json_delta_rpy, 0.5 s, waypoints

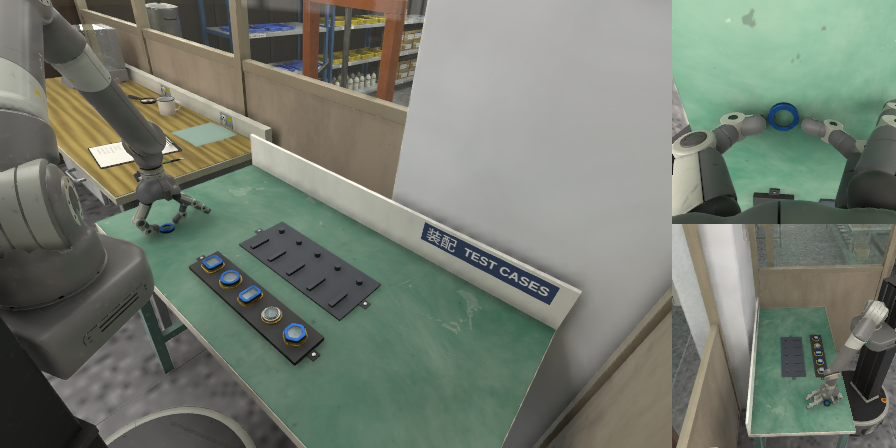R 515 239 8, 0 0 -100, 94 -35 0, 44, tips 0 -35 158, 30 125 157, 0 32 160, -30 125 157. Base. Camera -180 -493 685, 78 22 -58, 31 -95 6

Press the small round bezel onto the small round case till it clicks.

{"arm": {"position": {"x": -0.4, "y": 0.5, "z": -6.0}, "rotation": {"roll": 0.1, "pitch": -0.1, "yaw": 0.0}, "grip": 0.20, "thumb": {"thumb_x": 0.0, "thumb_y": 5.1, "thumb_z": 0.0}, "index": {"index_x": 0.0, "index_y": 0.1, "index_z": 0.3}, "middle": {"middle_x": 0.0, "middle_y": -6.6, "middle_z": 0.0}, "ring": {"ring_x": 0.0, "ring_y": -0.1, "ring_z": 0.1}}, "base": {"forward": 0.1, "left": 0.0, "turn_left": 0.0}}
